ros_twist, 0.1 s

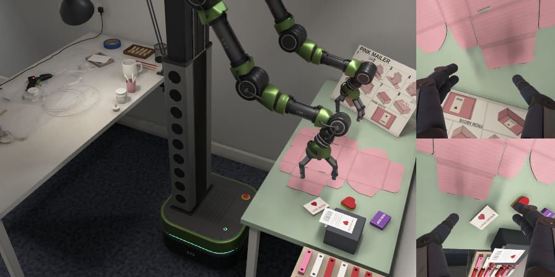R 585 -250 906, 14 -1 -99, 93 35 13, 97, tips 0 -58 145, 12 56 147, -12 56 147. L 588 224 905, 13 1 -99, -93 34 -12, 97, tips 0 58 146, 12 -56 147, -12 -56 147. Base. Camera 803 -1580 2052, -37 71 -60, 89 46 0

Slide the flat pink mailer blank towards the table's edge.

right_twist: {linear: {x: 0.037, y: 0.095, z: 0.016}, angular: {x: -0.14, y: -0.36, z: 1.10}}
right_gripper: {position: 0.076}
right_thumb: {thumb_x: 0.000, thumb_y: 0.049, thumb_z: -0.004}
right_index: {index_x: 0.000, index_y: -0.047, index_z: -0.004}
right_middle: {middle_x: 0.000, middle_y: -0.047, middle_z: -0.004}
left_twist: {linear: {x: 0.026, y: -0.076, z: 0.011}, angular: {x: 0.19, y: -0.27, z: -1.15}}
left_gripper: {position: 0.077}
left_thumb: {thumb_x: 0.000, thumb_y: -0.037, thumb_z: 0.000}
left_index: {index_x: 0.000, index_y: 0.038, index_z: 0.000}
left_middle: {middle_x: 0.000, middle_y: 0.038, middle_z: 0.000}
cmd_vel: {linear: {x: 0.000, y: 0.000}, angular: {z: 0.00}}
